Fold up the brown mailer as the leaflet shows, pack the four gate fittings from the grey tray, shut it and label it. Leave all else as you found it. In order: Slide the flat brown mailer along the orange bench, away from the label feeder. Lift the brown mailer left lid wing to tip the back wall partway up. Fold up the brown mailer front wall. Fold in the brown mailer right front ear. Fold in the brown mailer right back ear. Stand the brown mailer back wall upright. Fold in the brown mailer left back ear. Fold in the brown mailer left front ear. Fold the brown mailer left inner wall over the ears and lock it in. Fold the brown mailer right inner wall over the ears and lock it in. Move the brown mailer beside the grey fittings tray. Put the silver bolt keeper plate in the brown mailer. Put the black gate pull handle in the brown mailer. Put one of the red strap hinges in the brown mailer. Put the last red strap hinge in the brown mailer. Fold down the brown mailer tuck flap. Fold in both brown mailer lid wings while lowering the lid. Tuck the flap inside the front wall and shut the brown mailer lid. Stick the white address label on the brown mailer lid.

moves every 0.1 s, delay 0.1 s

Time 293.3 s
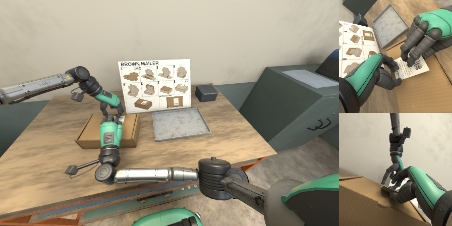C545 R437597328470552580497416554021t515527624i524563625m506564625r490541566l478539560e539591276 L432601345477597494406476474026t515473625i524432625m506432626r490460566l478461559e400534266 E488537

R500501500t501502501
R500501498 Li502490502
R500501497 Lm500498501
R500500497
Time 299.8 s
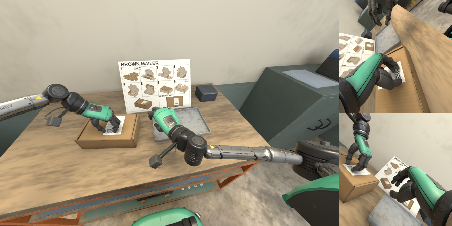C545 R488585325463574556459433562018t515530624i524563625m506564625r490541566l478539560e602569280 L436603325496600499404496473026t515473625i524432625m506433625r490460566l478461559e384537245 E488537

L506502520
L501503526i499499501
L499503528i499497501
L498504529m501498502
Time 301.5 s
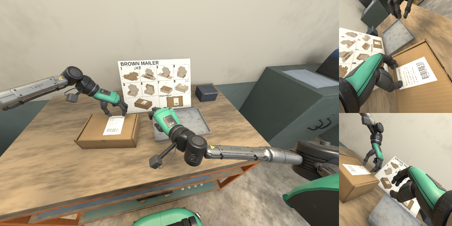C545 R488585325463574556459433562018t515530624i524563625m506564625r490541566l478539560e602569279 L437597345497600498404497472051t515483625i524417625m506417626r490460566l478461559e396537261 E488537

L445477481494490491500i500504500m501505499
L437480479493488490500m500503500
L436481478492488489500
L436480478492488489500
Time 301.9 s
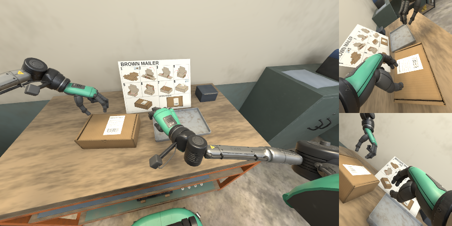C545 R488585325463574556459433562018t515530624i524563625m506564625r490541566l478539560e602569279 L418587338509599492409506460052t515487625i524419625m506419625r490460566l478461559e389535252 E488537

L437480478493488490500
L456486485495492493500
L481494493
hold
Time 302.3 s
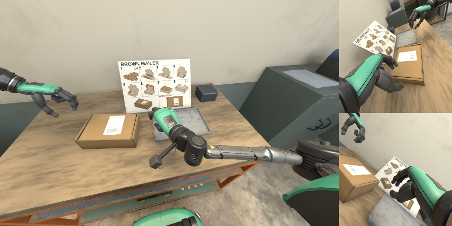C545 R488585325463574556459433562018t515530624i524563625m506564625r490541566l478539560e602569279 L395579329525596487417514445052t515487625i524420625m506419625r490460566l478461559e385535246 E488537

hold
L501500500
L505503502501502503500
L519511509503507508500
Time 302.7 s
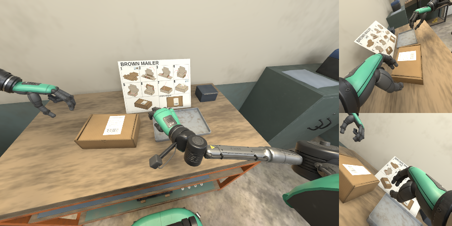C545 R488585325463574556459433562018t515530624i524563625m506564625r490541566l478539560e602569279 L394579329525596486417514445052t515487625i524420625m506419625r490460566l478461559e385535247 E488537

L533518515505511513500
L540521518506513516500
L539521517507514517500
L538521516506514516500e512496516
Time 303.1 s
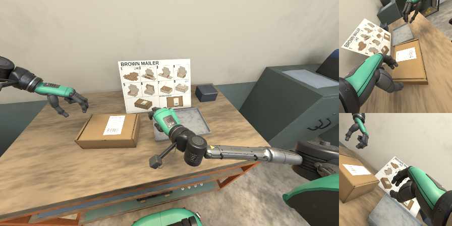C545 R488585325463574556459433562018t515530624i524563625m506564625r490541566l478539560e602569279 L404585334509599489410503457052t515487625i524420625m506419625r490460566l478461559e387535250 E488537

L534521514505511513500
L528520511504507508500
L522520508502504504500
L517520505
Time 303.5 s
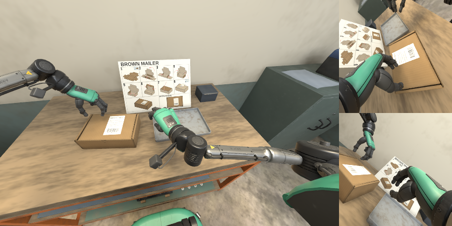C545 R488585325463574556459433562018t515530624i524563625m506564625r490541566l478539560e602569279 L417594340489599496405488471052t515487625i524420625m506419625r490460566l478461559e392535257 E488537

L513516504
L507509502
hold
hold
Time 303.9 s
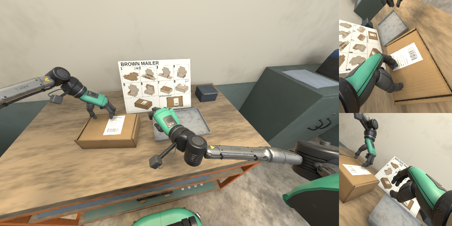C545 R488585325463574556459433562018t515530624i524563625m506564625r490541566l478539560e602569279 L422600342488599496405487472052t515487625i524420625m506419625r490460566l478461559e394537259 E488537

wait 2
L500500500
L500504500
L500508500
L500509499
